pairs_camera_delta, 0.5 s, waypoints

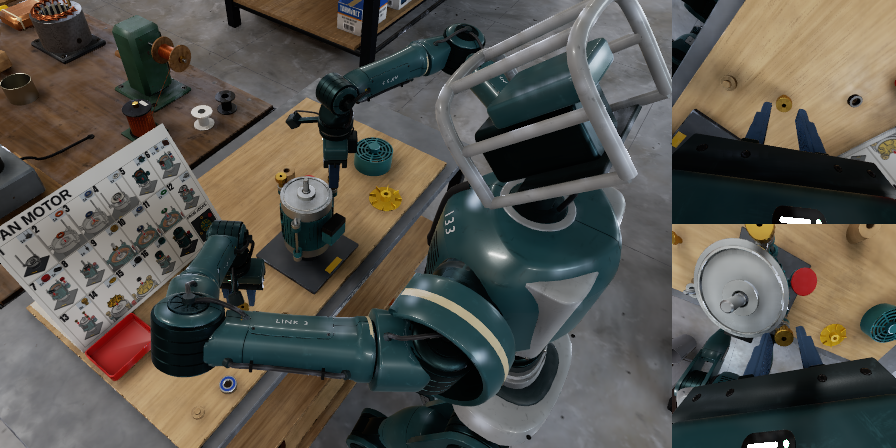R -5 -105 1072, -3 65 76, -3 -76 65, 34. L -202 159 1049, -3 65 76, -100 -4 -1, 35. Base. Camera 979, 3 -65 -76

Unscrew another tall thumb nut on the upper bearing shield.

R: position x=+0 y=+0 z=+0 rotation rx=-1.5 ry=+37.6 rz=+43.9 grip=+1 | L: position x=+0 y=+0 z=+0 | base forward=+0 left=+0 turn_left=+0.0
